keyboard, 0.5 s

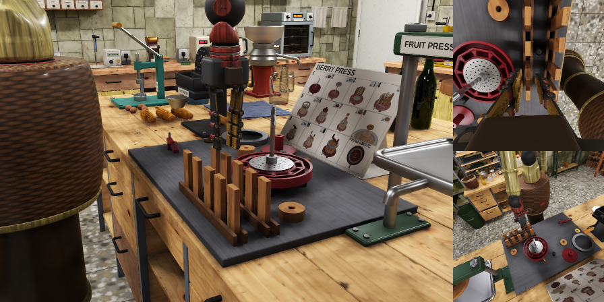R -3 257 873, 0 100 0, -88 0 -48, 27. Base. Camera 1234, 0 31 95, 100 0 0

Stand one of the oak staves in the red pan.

> f21
